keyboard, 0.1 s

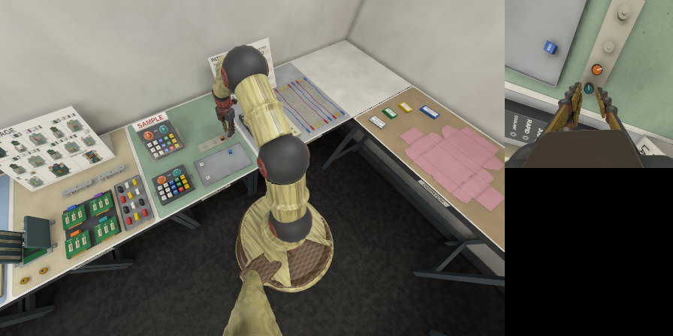R -138 833 670, 1 100 0, -83 1 56, 31. Camera 885, 0 89 45, 100 0 0

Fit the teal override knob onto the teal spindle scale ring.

> f5 w1
